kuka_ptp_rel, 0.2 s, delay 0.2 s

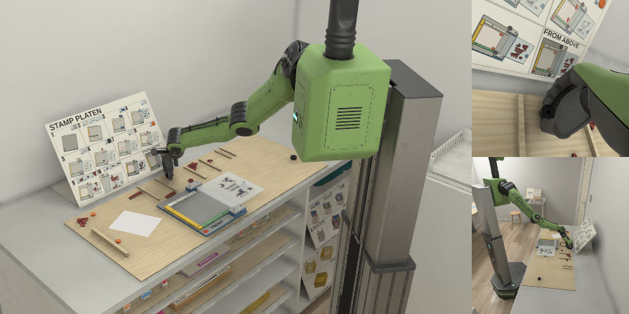R joints 19 37 37 -48 72, 417 -626 23, 0 0 -100, 14 -99 0, 18, tips 15 31 124, 24 65 125, 6 64 125, -10 40 59. Torso joints 856. Base. Camera 462 1115 1067, -14 -86 -49, -99 16 2

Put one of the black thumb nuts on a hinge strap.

PTP_REL {A1 -3.99, A2 1.72, A3 10.92, A4 -8.66, A5 0.77}
GRIP(3.8)
